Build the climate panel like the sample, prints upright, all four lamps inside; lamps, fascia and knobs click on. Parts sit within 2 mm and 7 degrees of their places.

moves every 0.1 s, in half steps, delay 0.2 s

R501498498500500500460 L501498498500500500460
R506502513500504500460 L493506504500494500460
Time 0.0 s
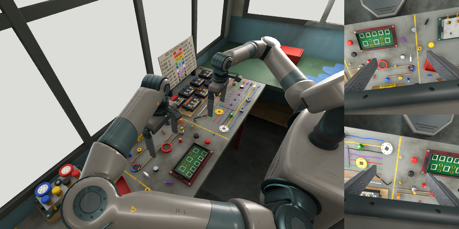C543 R546671442500600500441500419128e615615490 L482648369500600500441500419128e455595290

R512508534500508500460 L477520513500486500460
R524516568500514500460 L457540530500474500460
R534524600500520500460 L436558544500462500460
R544530627500526500477 L419574557500452500460
R550536646500532500500e604530500 L406584563501444502482e490544543
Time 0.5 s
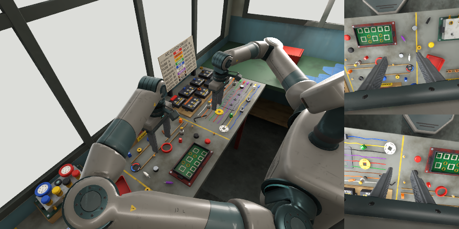C543 R548673449500600500438500422034e619617491 L478652372500600500448500414058e454596291

R552538655502534499500 L399588568501440502500e492544550
R554538659502534499500 L395590569501438502500e494546558
R554538659502534501500 L393592569502438501500e496550564
R554538659502534501500 L391594570503438503500
R554538659502534501500 L391594570503438503500
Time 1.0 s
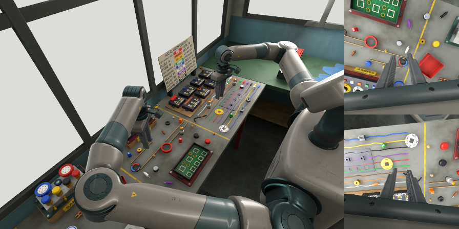C543 R558680479500600499422499437024e640623491 L459669385501600499485499401029e452605300

R554538659502534499500 L394594571503438503500
R554538661502536499500 L393594569501438502500
R552538660504536499500 L393596569501438502500
R552538662504536499500 L404596562501440504500
R552538660504534499500 L418594554503444503500
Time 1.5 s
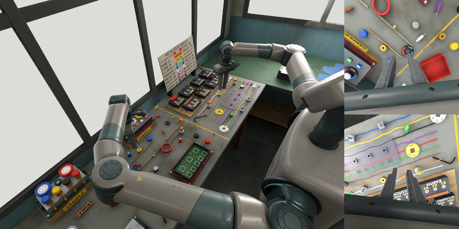C543 R568689511500600498409499458024e650628489 L437688400501600499528499404029e453616314

R552538660502534501500 L439584539503456503500
R551538658504534501500 L459570525503470503500
R548542648504532501500e431508512 L480550510501484504500e512532532
R541548632504530499500 L492528502
R530552600504524499500
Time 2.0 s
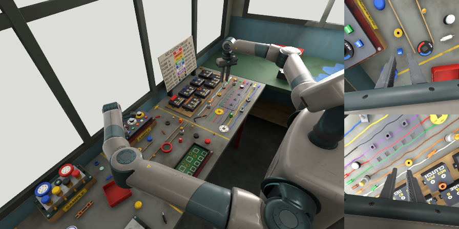C543 R579697544500600499402499481024e647631490 L423706409501600500557499418029e458628331

R519554565504516499500 L499500498
R508544533
R502524514504504501500
hold
hold
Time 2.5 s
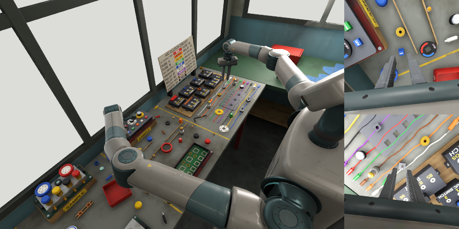C543 R585708561500600499400500494024e635634492 L423708410500600500558500419029e458630332

R499496496500500500500
hold
hold
hold
hold
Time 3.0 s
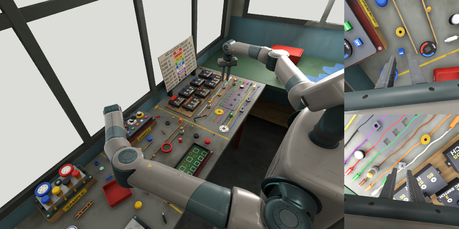C543 R585708562500600500400500495024e635634492 L423708410500600500558500419029e458630332

hold
R500494494 L503498495
R500494492 L502496493
hold
R500494494
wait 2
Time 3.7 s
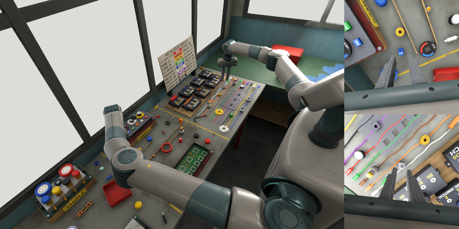C543 R584708561500600500400500495024e635634492 L423708409500600500559500419029e458629331

hold
R501520498 L501520498
R501542498 L502542499
R501560498 L502558499
R499558498 L502558499
R499544498 L499544498
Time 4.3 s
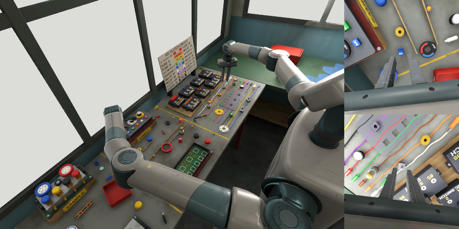C543 R585710561500600500400500495024e635635492 L423710409500600500558500419029e458631332

R501530498 L501532498
R501516496 L501518496
R501510496 L501510496
hold
hold
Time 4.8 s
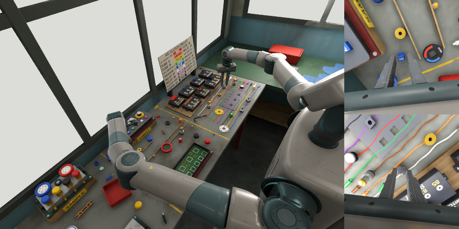C543 R584720561500600500400500495024e633639491 L423720410500600500558500419029e459636333

hold
hold
R501496498500500500476
hold
hold
hold
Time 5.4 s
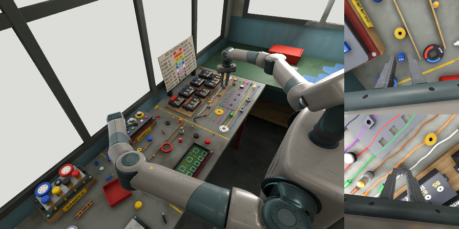C543 R584721561500600500400500495010e633640491 L423720410500600500558500419029e459637333

R501492496
R501472496
R500442494502502499500
R497406488502508499500
R492380473500512500500
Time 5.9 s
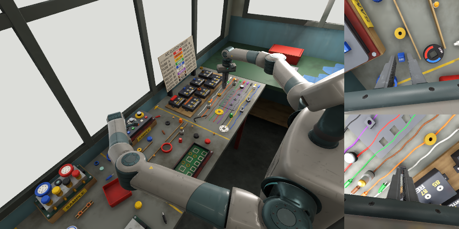C543 R584719561500600500400500495006e633639491 L423721410500600500558500419029e459637333

R475382438500516500500
R457400398498518501500
R442436363500520500500e548474494 Le505506509
R435466344498522501500
R430488335498522501500
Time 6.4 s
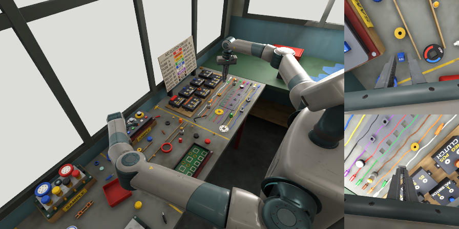C543 R580699551500600501400500504006e640631491 L423720410500600500558500419029e459637333

R429496331496522501500
R426498330496520501500
R428500329496520501500
R428500329498520501500e462496505
R428500329498520501500
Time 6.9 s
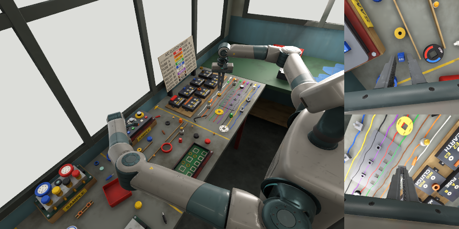C543 R566696520500600501402500519006e647630490 L423720410500600500558500419029e459637333

R426498330498520501500
R426500330496522501500
R426500330496522501500
R426500330498522499500e391500505
R427500332498520499500e382496502
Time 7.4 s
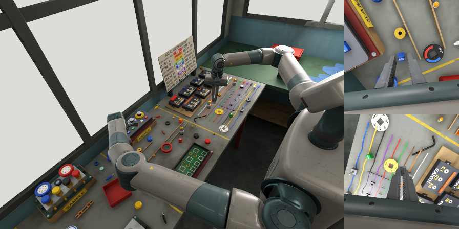C543 R551696487500600501406499533006e638629491 L423720410500600500558500419029e459637333

R427498332498520501500e369498495
R427498332498520501500e363496489
R429498331498520501500
R430498333498520501500
R430500333498520501500
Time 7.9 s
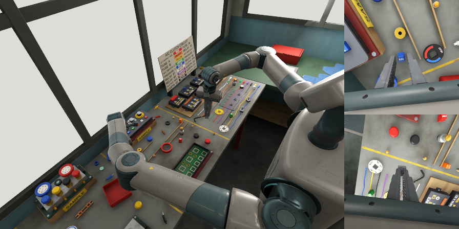C543 R536696454500600501411500546006e615628491 L423721410500600500558500419029e459637333

R430508335498522501500
R432520341498522501500e344510438
R444546367500520500500e370528441 Le505506509
R458570400501516502500e404542451
R476580440499512502500
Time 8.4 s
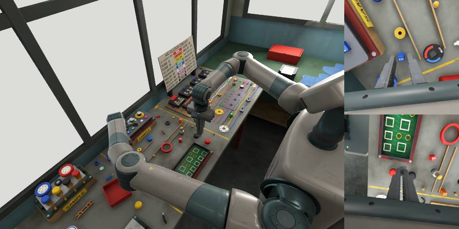C543 R522698421500600500419500559006e584629483 L423721410500600500558500419029e459637333

R489574470499508502500 L504498499
R497546490
R501524498
hold
hold
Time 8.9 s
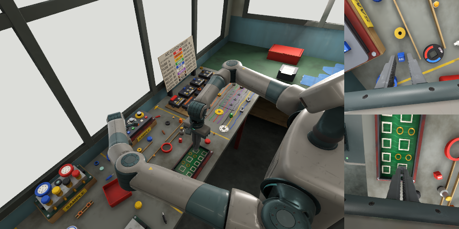C543 R518712411500600500423500564006e571637476 L423721410500600500558500419029e459637333

hold
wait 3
R502498501
hold
hold
hold
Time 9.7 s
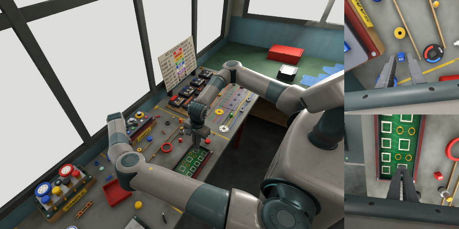C543 R518712411500600500423500564006e571638476 L423721410500600500558500419029e459637333

hold
R502504501
R501510502
R501514502
R501514502
R502512499
R502510499
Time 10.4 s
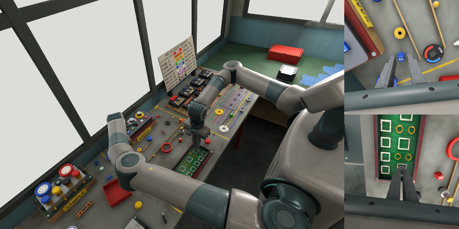C543 R518714412500600500423500564006e572639477 L423721410500600500558500419029e459637333

R501510498
R501510498
hold
hold
hold
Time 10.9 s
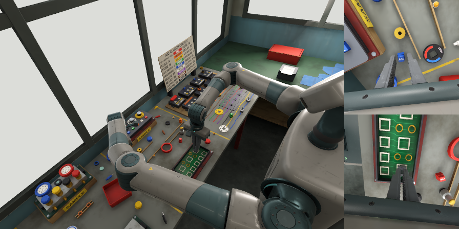C543 R518716412500600500423500564006e572641477 L423720410500600500558500419029e459637333

R502502499500500500518
hold
hold
hold
R504486499
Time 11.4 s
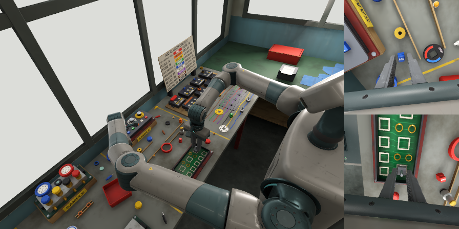C543 R518717412500600500423500564024e572641477 L423721410500600500558500419029e459637333

R504464501
R512438511
R526416526500498500500
R550416550500496500500
R577432575500494500500
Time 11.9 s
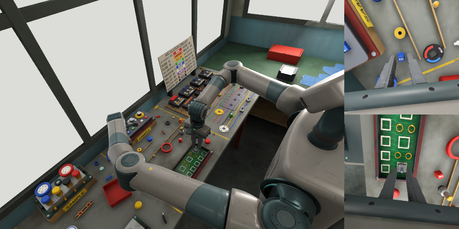C543 R518711413500600500423500564024e572639477 L423721410500600500558500419029e459637333

R594458597e632472557
R605482609500496500500e652484555
R602500605499496498500
R592518594499496498500
R574532572501496498500
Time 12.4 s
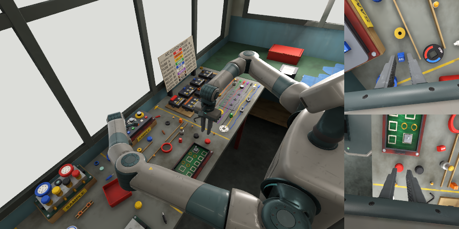C543 R534701430499600500421499562024e593631487 L423720410500600500558500419029e459637333

R550542548
R526538526502498499500
R511524509
hold
hold
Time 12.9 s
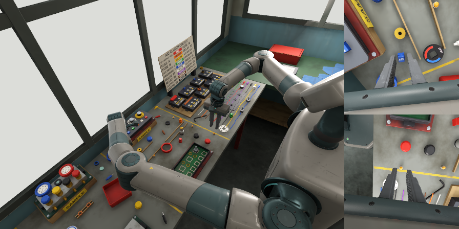C543 R546707442500600500420500560024e615634491 L423720410500600500558500419029e459637333

R501498498
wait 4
R499498496
hold
hold
hold
R504500499500520500494
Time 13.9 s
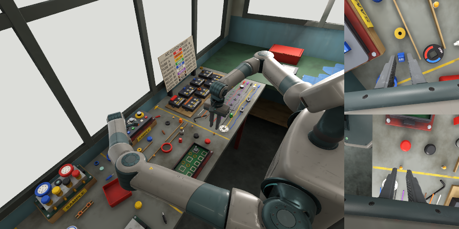C543 R546708442500600500420500560024e615635491 L423720410500600500558500419029e459637333

R506502500500538500500
R507502502500554500500
R507504502500558500500e504500501
R504510501500546500500
R502520501500530500500
